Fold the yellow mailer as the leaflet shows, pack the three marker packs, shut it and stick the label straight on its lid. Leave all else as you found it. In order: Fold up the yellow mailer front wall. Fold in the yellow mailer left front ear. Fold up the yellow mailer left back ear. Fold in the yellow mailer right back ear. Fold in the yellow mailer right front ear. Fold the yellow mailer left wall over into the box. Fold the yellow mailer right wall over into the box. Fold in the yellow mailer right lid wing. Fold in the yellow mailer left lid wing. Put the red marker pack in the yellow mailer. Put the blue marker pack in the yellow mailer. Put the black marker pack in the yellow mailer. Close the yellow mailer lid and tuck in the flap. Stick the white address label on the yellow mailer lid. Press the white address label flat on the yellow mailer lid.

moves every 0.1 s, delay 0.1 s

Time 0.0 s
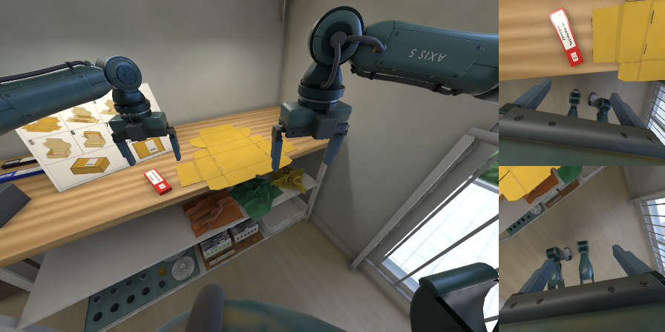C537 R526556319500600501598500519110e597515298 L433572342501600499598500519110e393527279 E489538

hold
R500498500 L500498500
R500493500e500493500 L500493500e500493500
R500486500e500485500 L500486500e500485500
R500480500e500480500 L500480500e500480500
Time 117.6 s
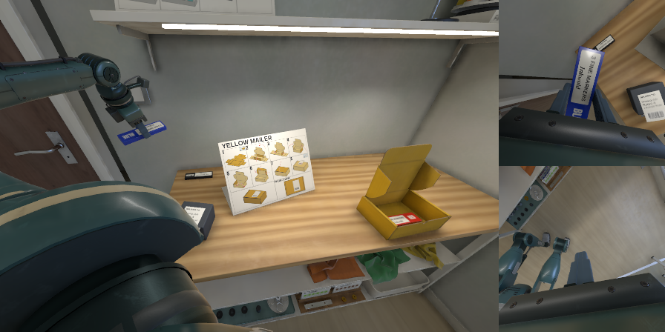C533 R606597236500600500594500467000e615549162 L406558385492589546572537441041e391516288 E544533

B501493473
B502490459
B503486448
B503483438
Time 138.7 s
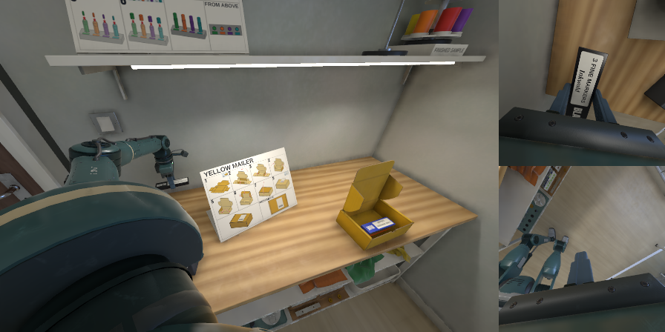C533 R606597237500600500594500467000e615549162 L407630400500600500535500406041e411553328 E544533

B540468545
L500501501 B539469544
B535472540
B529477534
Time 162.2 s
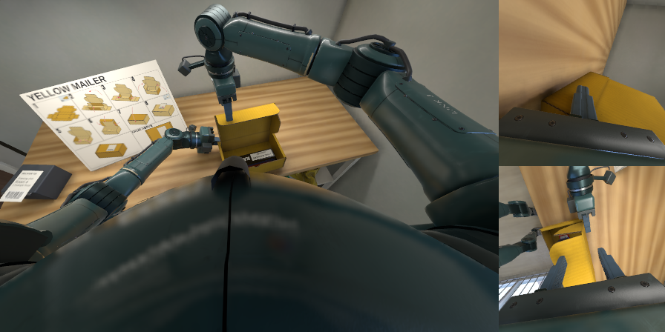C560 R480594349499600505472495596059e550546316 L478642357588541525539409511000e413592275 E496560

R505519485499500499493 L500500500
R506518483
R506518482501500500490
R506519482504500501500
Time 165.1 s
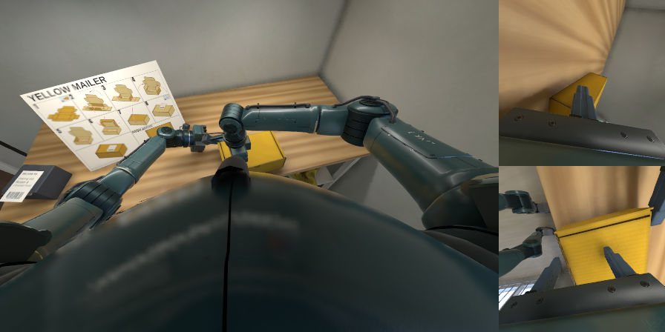C560 R488627327500600501472499596080e561561311 L467637356588541526539409511000e403589271 E496560

R525473497500514500500 L472460480500503502500e462483482
R534481497500518500500 L480458475500506503500e465481482
R536484496500519500500 L487457470500508504500e467478484
R536486495499519499500 L491457468500508505500
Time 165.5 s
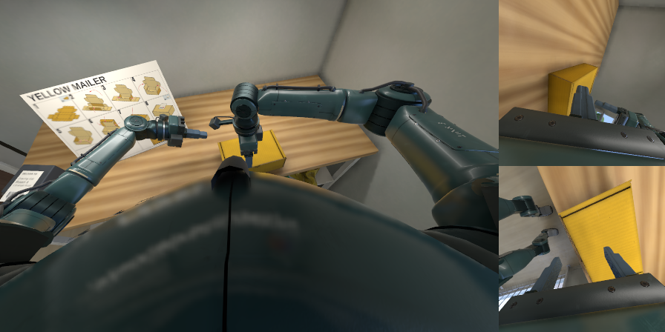C560 R499616326500600501494499600080e575557310 L456619347587544520543410509000e387581264 E496560

R536486496499519499500 L492457468499508505500
R537486496500519500500 L491456468500509504500
R536486496500519500500 L491456469500509504500
R537486496500519499500 L491458469500509504500
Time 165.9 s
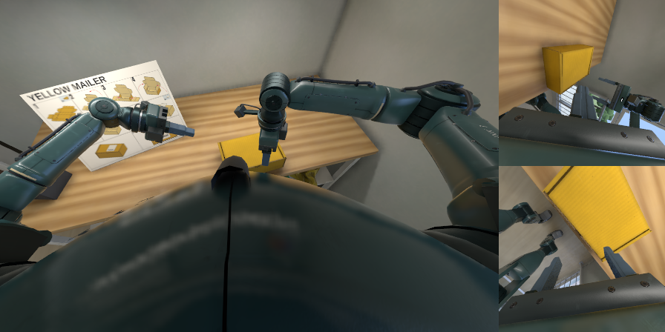C560 R515610324499600500523500597080e590555305 L452600334586551510551414503000e377570258 E496560

R537486496500519499500 L492462472500508503500
R537486496500519500500 L495476483500505502500
R536486496500519500500
R536486496500519499500 L500500500
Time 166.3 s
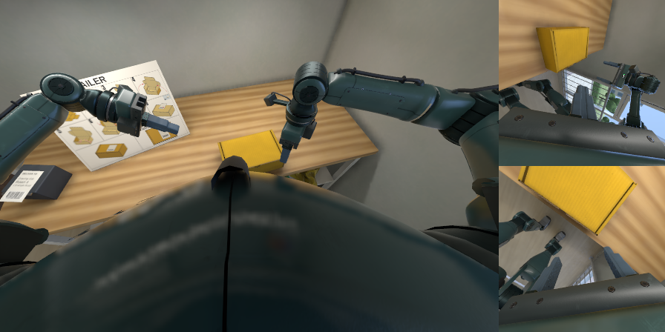C560 R531603322500600501550500587080e604551296 L449587324584554503555416498000e372564255 E496560

R536486495499519499500
R536486496500518500500 L500500500
R537486496500519500500
R537486496500519500500
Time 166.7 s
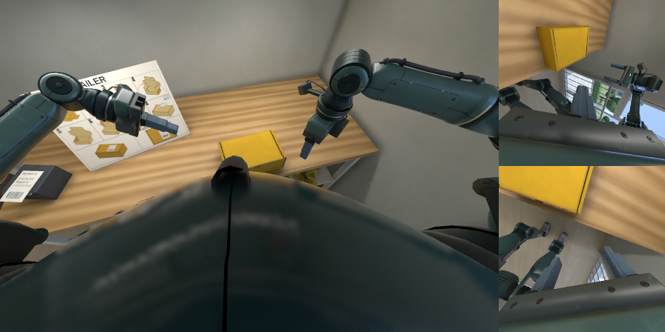C560 R549596320500600501575500566080e616547285 L449587324584554502554416498000e373564255 E496560

R535486496500518500500
R525490497499513500500
R515494498499508499500
R507498500500504499500
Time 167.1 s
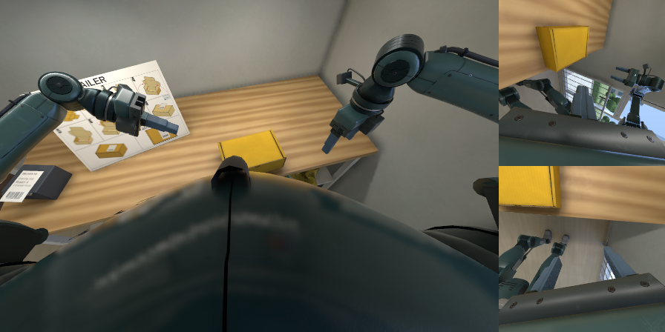C560 R560592319500600500586500551080e622543276 L449587324584554502554416498000e372564255 E496560

hold
hold
B500501499
B498506495
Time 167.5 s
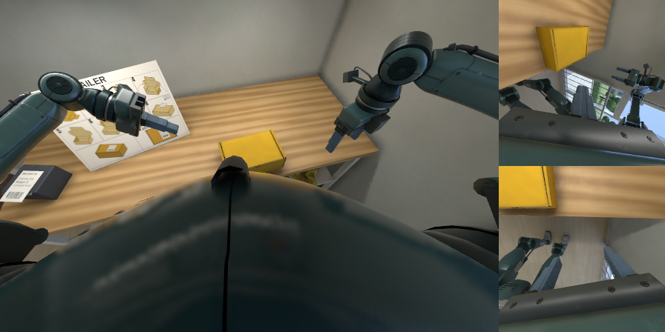C560 R561592319500600500587500549080e622543275 L449587324584554502554416498000e372564255 E496560

B496513488
R499499499 B494520481
B494523479
B494520482
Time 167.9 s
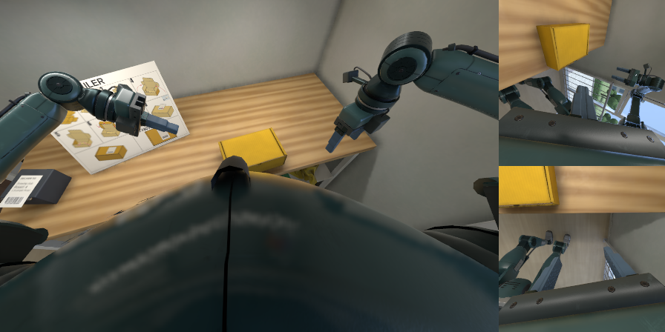C560 R561592319500600500587500549080e622543276 L449587324584554502554416498000e373565255 E496560

B497511490
hold
hold
hold
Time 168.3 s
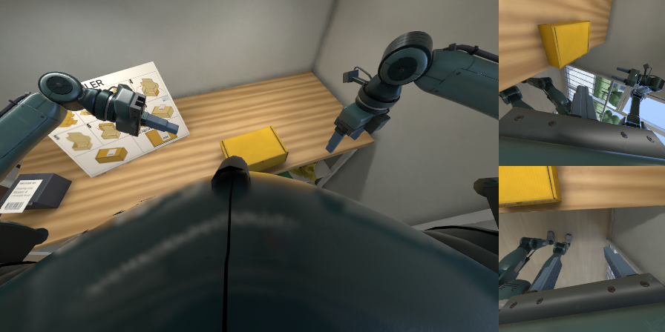C560 R561592319500600500587500549080e622543275 L449587324584554502554416498000e372564255 E496560

hold
hold
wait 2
E509498
E531491
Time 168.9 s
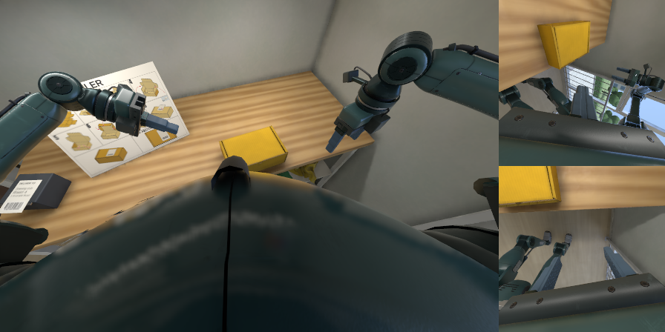C560 R561592318500600500587500549080e622543275 L449587325584554502554416498000e373564255 E496560

E562481
E594471
E621462
E641456
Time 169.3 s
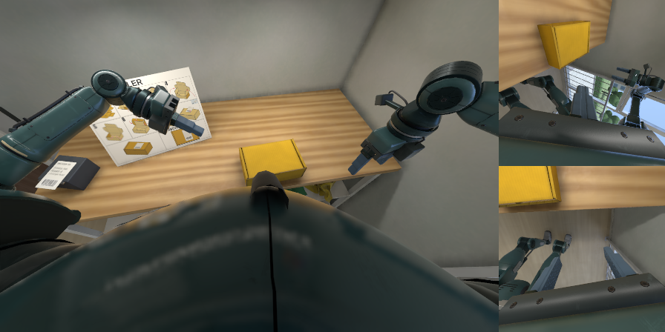C553 R588594289500600500599500516080e630545228 L485589334580554473550416480000e389567295 E516554

E648454
E644455
E628460
E601469
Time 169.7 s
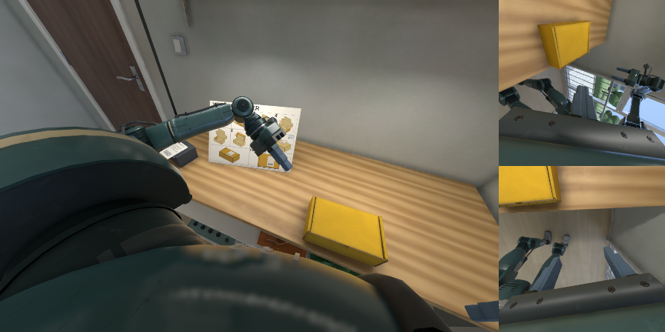C544 R606598231500600500592500461080e610549156 L542593322554554435532416456000e440571340 E548544

E566480
hold
hold
hold
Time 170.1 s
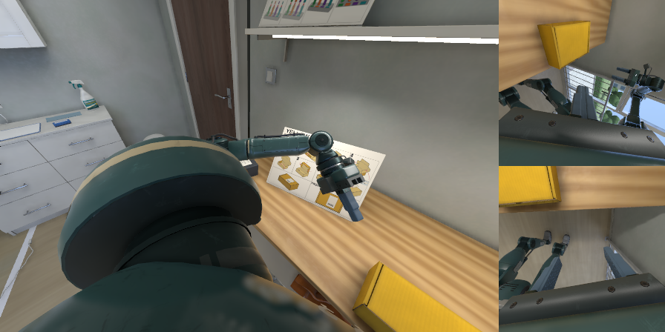C538 R603600199500600500577500437080e585551126 L568595305533554423518416449000e475573351 E564539

hold
hold
hold
L498501502501501500540
L486504512506505498540
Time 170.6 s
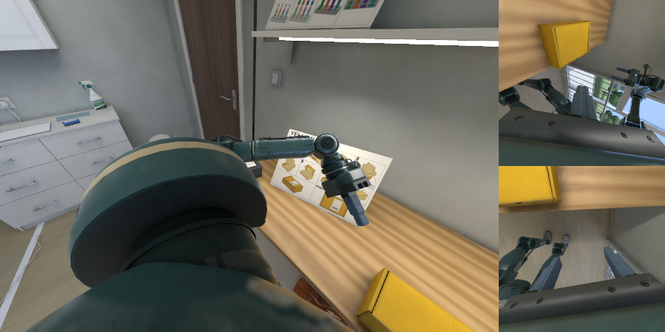C538 R603600198500600500577500436080e585551125 L569595304532554422518416449000e476573351 E565539

L474507524511509496540
L469509529513510495540
L469509530514511495535
L469510530514512495500
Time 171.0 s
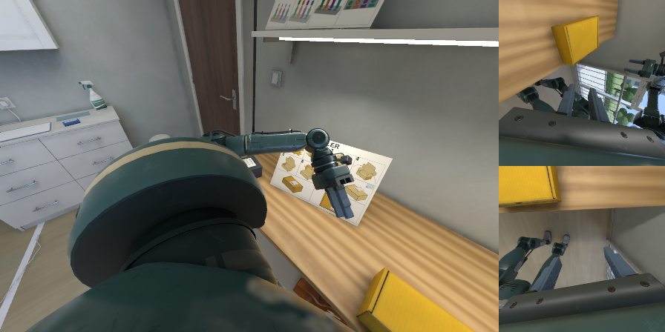C538 R603600198500600500577500436080e585551125 L558598314526564428505425435035e467566353 E565539

L470510531513512494500
L470510531513511494500
L471510532513511494500
L472510533513512494500
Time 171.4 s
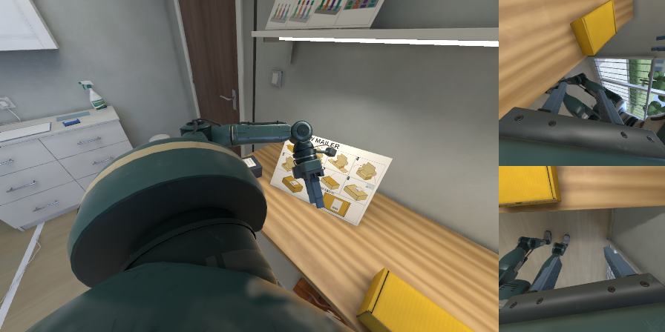C538 R603600198500600500577500436080e585551125 L544602328521576438487440421056e457556353 E565539

L472510534512512494500
L472510534512512493500
L472510534513512493500
L472510534513512493500
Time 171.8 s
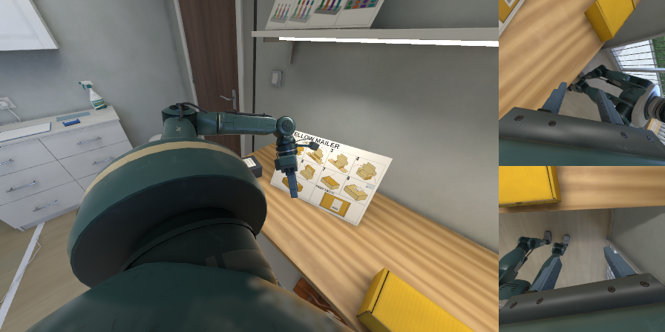C538 R603600198500600500577500436080e585551125 L532607343520584450466458416056e449544352 E565539

L473510534512512494500
L472511535512512494500
L472510536512512494500
L473510536513512494500
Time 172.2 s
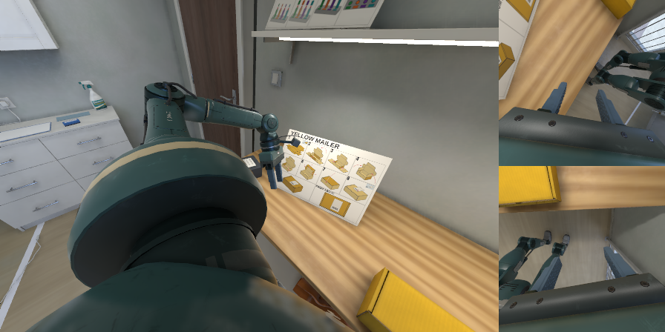C538 R603600198500600500577500436080e585551125 L520611358520590462448477417056e445532349 E565539

L473511537513512494500
L472511538513512494500
L472511539513512494500
L472511540514511494500
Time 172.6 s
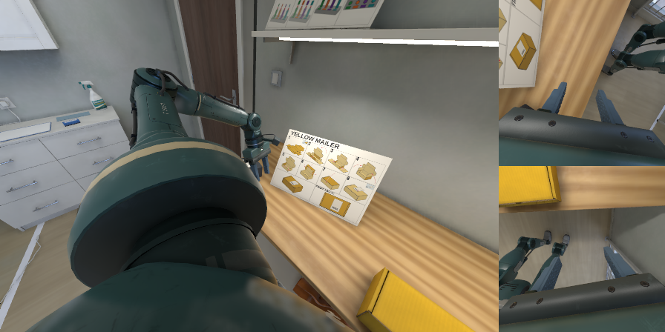C538 R603600198500600500577500436080e584551125 L508616375523594477433498426056e443527347 E565539

L472512540514511495500
L472512541514511495500
L472512542515511495500
L472513544515510496500
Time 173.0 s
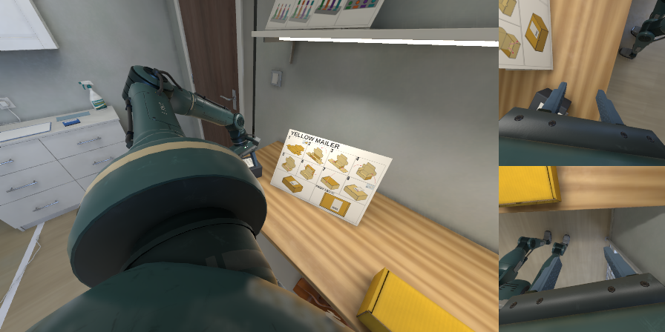C538 R603600198500600500577500436080e584551125 L495621393529596492422518440056e441528346 E565539

L472513545515509496500
L473513546515508497500
L475512544514506497500
L482509532510504498500
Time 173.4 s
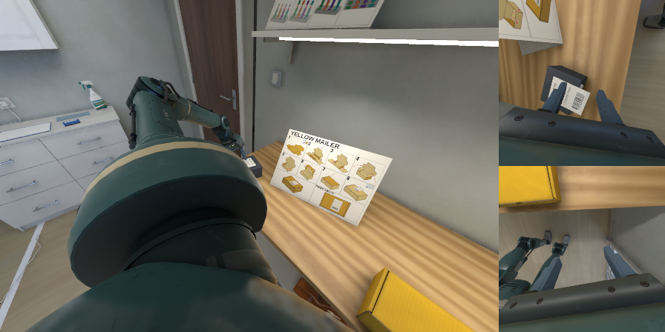C538 R603600198500600500577500436080e585551125 L483627412534594509417534456056e442536348 E565539

L489505519507503499500
L496502508
hold
hold
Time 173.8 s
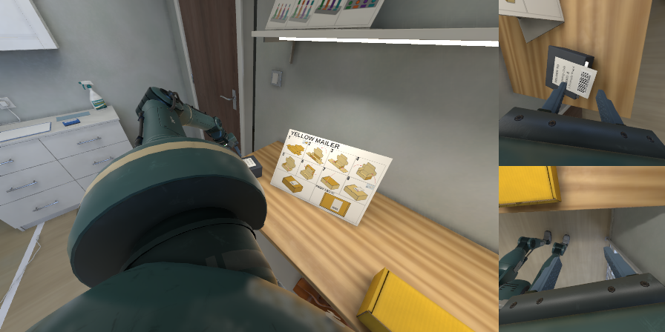C538 R603600198500600500577500436080e585551125 L479629420536592516416539462056e443539349 E565539

L500500500
L500502501
L502513504
L505525506500501500500
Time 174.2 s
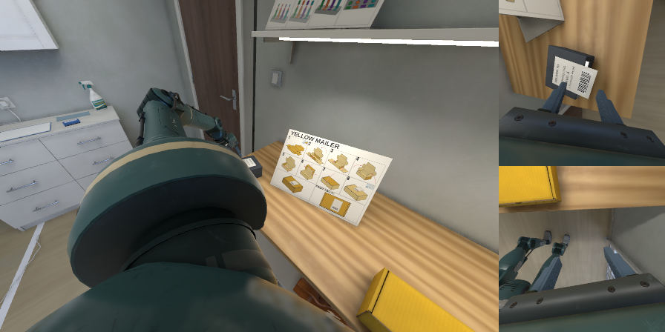C538 R603600198500600500577500436080e585551125 L479631421536592516416539462056e445541350 E565539

L507527506500502500500
L507522505
L506516504
L507513504
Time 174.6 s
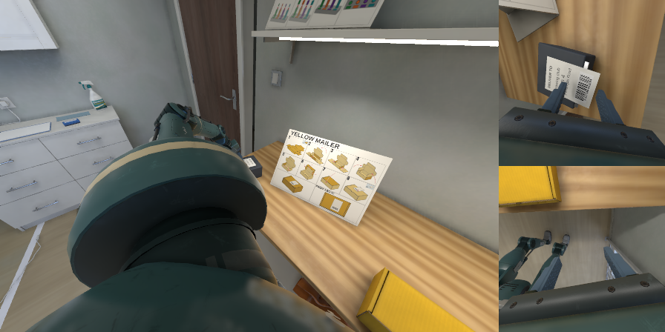C538 R603600198500600500577500436080e585551125 L482641423536592515415539464056e450550352 E565539

L507507503
L506502503
L503499502
L502497501
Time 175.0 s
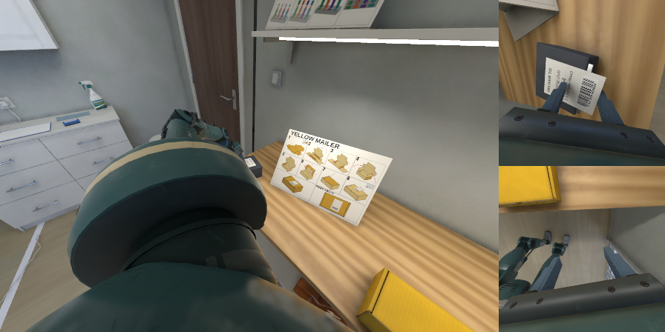C538 R603600198500600500577500436080e585551125 L484643424536592515415539464057e453553352 E565539

L502494501
L503491501
L504489501
L505488502500500500497
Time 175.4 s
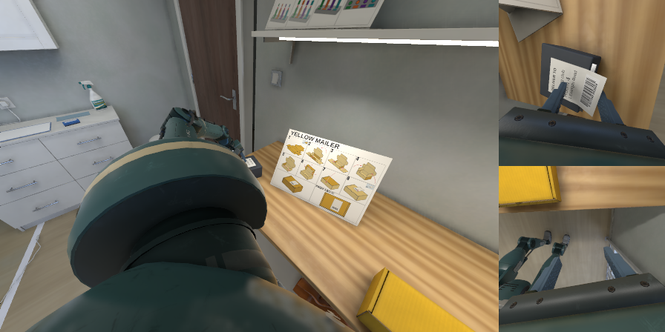C538 R603600198500600500577500436080e585551125 L485639424536592515415539464056e452551352 E565539

L504490502
L503493502500500500488
L503496501
L502498501500500500484
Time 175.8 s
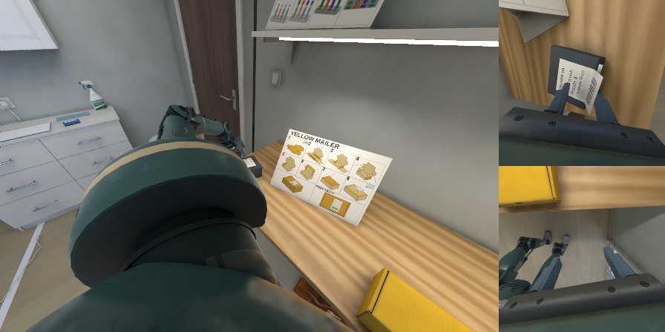C538 R603600198500600500577500436080e585551125 L487636425536592515415539464041e451550352 E565539

L500499499
L497501498500500500475
L492502497
L490503496
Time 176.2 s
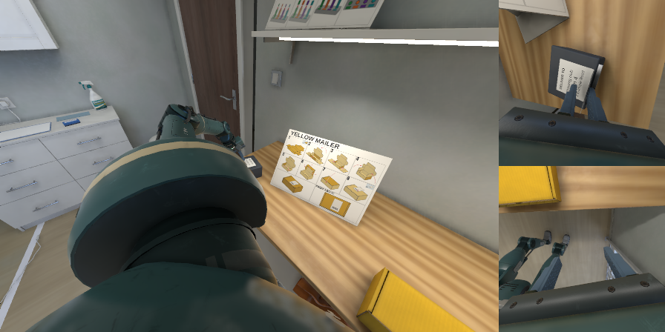C538 R603600198500600500577500436080e585551125 L486636424536592515415539464011e450549352 E565539

hold
L498500499
L500500500
L500500500500500500495
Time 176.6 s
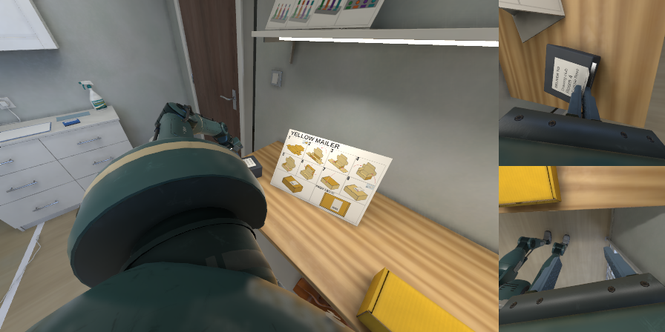C538 R603600198500600500577500436080e585551125 L484636424536592515415539464005e450548352 E565539

hold
hold
hold
hold
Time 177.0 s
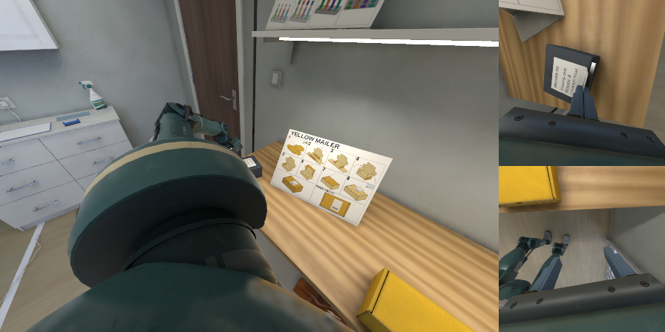C538 R603600198500600500577500436080e585551125 L484636424536592515415539464000e450548352 E565539

hold
E493502
E472509
E440519
E406530
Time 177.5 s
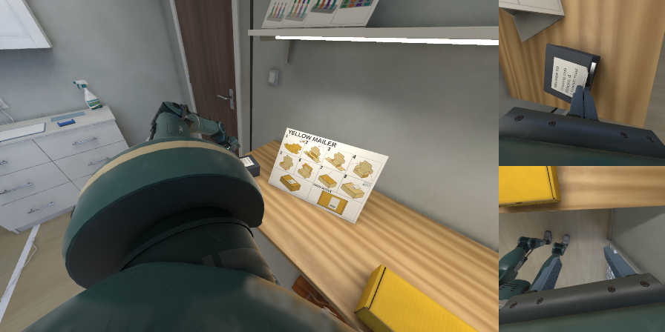C539 R605600204500600500581500441080e591551131 L471636423534592517418539459000e442548349 E561540

E379538
E363543
E360544
E370541
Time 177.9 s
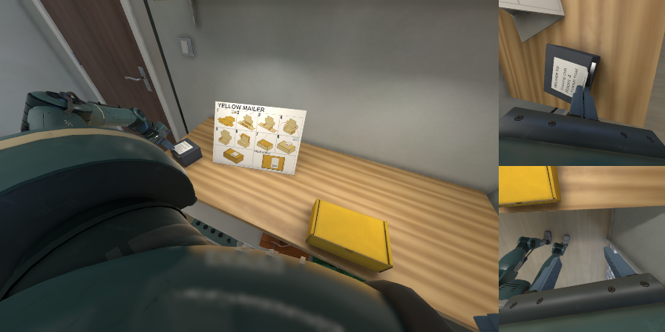C549 R601596261500600500599500488080e625547190 L378632386522592532449539423000e389544307 E532549

E394534
E427523
hold
hold
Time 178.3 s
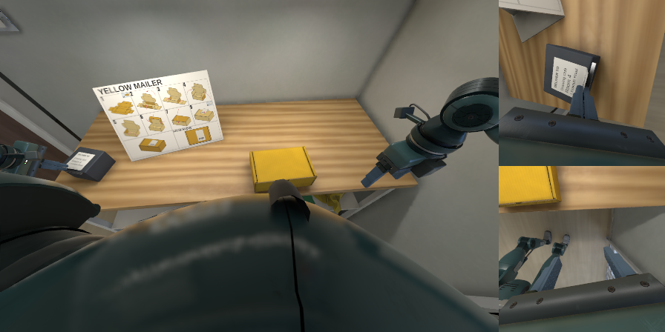C557 R577593304500600500595500532080e629544250 L322629322506592538486539409000e365541255 E506557

hold
hold
hold
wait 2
L500491504
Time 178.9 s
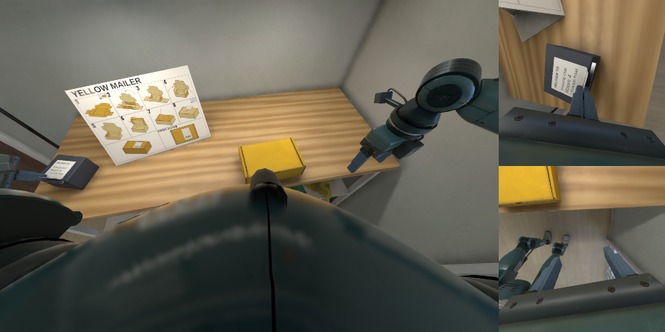C557 R574592307500600500594500535080e628544255 L319629316504592538489539408000e364541250 E504558

L501481508
L501476511
L500476509
L500473508
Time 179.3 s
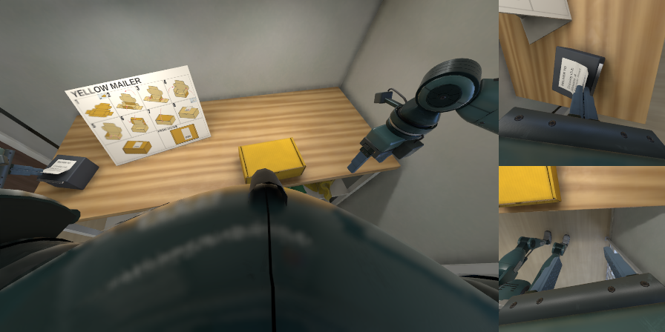C557 R574593307500600500594500535080e628544255 L319621319504592538489539408000e364537249 E504558

L501471508
L502468508
L506468508
L519472508501502500500
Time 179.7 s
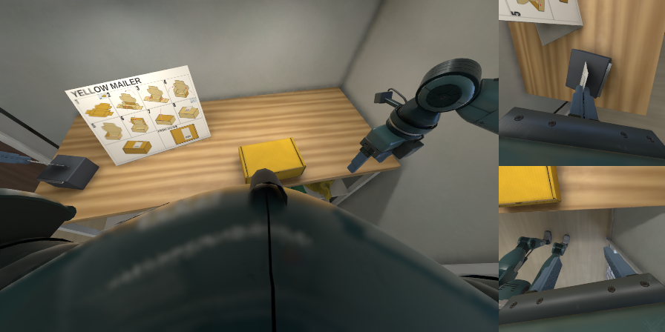C557 R574593307500600500594500535080e628544255 L320606323505592539490539408000e364534246 E504558

L535478509501505500500
L546484509501507500500
L551487510501508499500
L552488511501508499500
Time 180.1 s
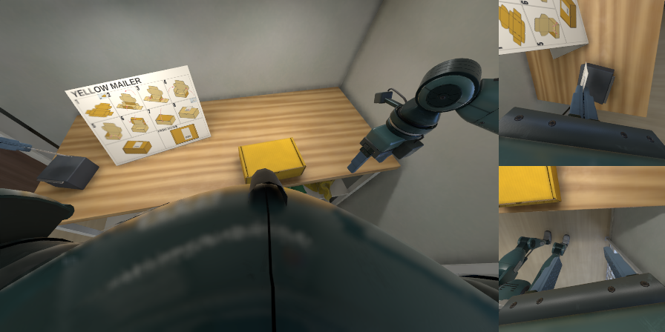C557 R574593307500600500594500535080e628544255 L336599327508592539482540410000e364527240 E504558

L552488513501507500500
L551488514501507500500
L550489515502506500500
L551489516502506500500
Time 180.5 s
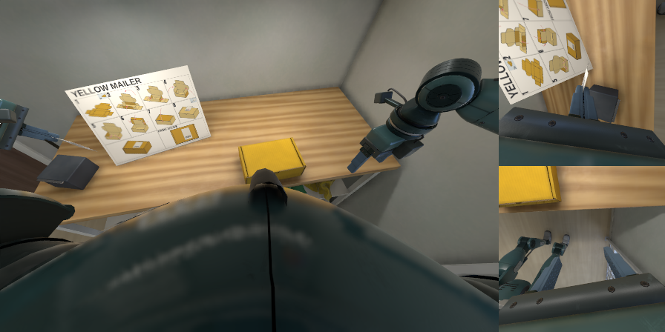C557 R574593307500600500594500535080e628544255 L358594333512591540473542413000e364525239 E504558

L551489517501506500500
L550490517501505500500
L551490517502504499500
L550491517502504500500
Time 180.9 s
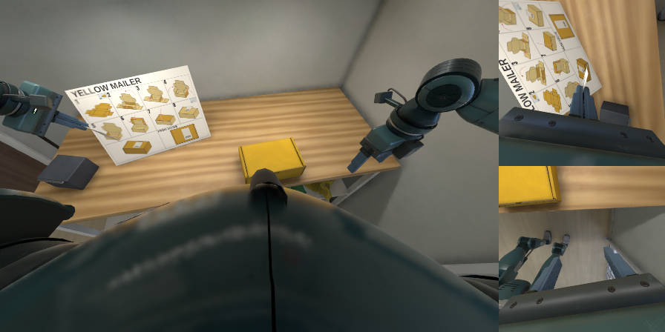C557 R574593307500600500594500535080e628544255 L381589340515590541466543416000e364530244 E504558

L551492516502503500500
L552492516502503500500
L551493515
L552494513502502500500e509524532
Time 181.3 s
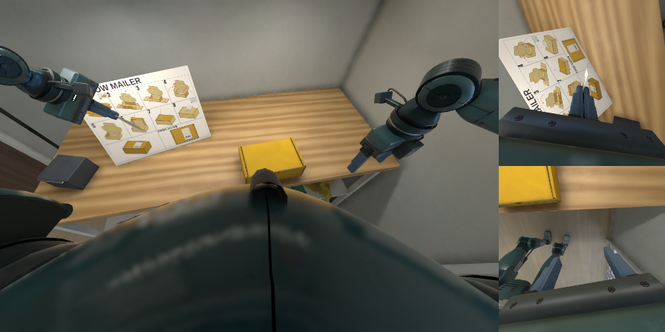C557 R574592307500600500594500535080e628544255 L403585347517589542462545419000e365541256 E504558

L552496512e512521534
L552497510501500499500e515521535
L553499508501499499500e519519537
L553500506501498500500
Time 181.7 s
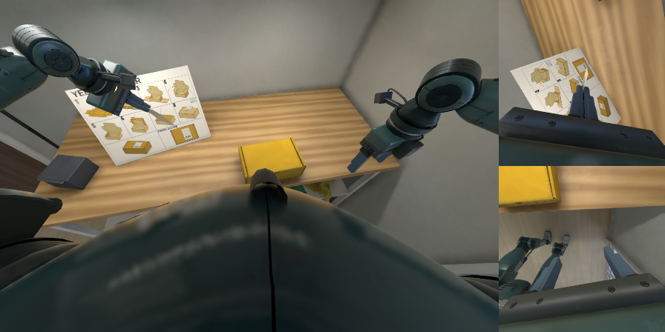C557 R574593307500600500594500535080e628544255 L426584352518588544462547420000e372550272 E504558

L553501504501497499500
L554503502501496499500
L553506500500495499500
L553507497500494499500
